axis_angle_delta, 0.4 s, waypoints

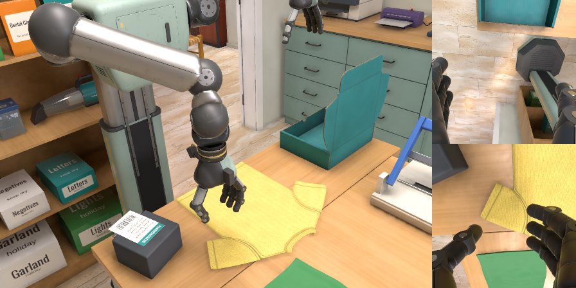R 604 -161 128, 0 0 -100, 0 100 0, 55, tips 0 -36 145, 23 36 147, 0 36 147, -23 36 147. L 342 444 343, 0 0 -100, 0 -100 0, 126, tips 0 76 145, 23 -74 147, 0 -74 147, -23 -74 147. Base. Camera 1128 -559 706, -67 52 -52, 65 76 -7

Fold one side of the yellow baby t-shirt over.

right position: 0.7 -0.9 -4.0; rotation: -0.09 -0.96 -0.25 0.2; gripper: 4.0; thumb: 0.0 0.7 0.0; index: 0.0 -0.8 0.0; middle: 0.0 -0.8 0.0; ring: 0.0 -0.8 0.0
left position: 0.0 0.0 0.0
base: 0.0 0.0 0.0
